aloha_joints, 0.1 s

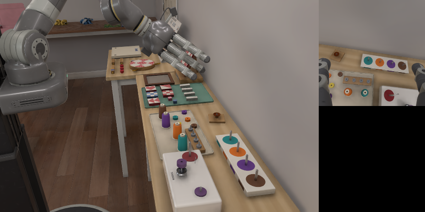R joints -54 50 -100 138 92 72 -34, 570 -183 1197, 76 -13 -64, -9 -99 10, 152, tips 0 -93 176, 30 124 157, 0 90 178, -30 124 157. Torso joints 867. Base. Camera 240 -997 1485, 23 86 -46, 96 -28 -4
[-0.943, 0.877, -1.742, 2.408, 1.601, 1.251, -0.592, 1.00, 0.000, -0.093, 0.176, 0.030, 0.124, 0.157, 0.000, 0.090, 0.178, -0.030, 0.124, 0.157, 0.867, 0.000, 0.000, 0.000]

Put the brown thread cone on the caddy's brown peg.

[-1.128, 1.019, -1.787, 2.415, 1.599, 1.140, -0.221, 1.00, 0.000, -0.092, 0.176, 0.030, 0.124, 0.157, 0.000, 0.090, 0.178, -0.030, 0.124, 0.157, 0.867, 0.000, 0.000, 0.000]
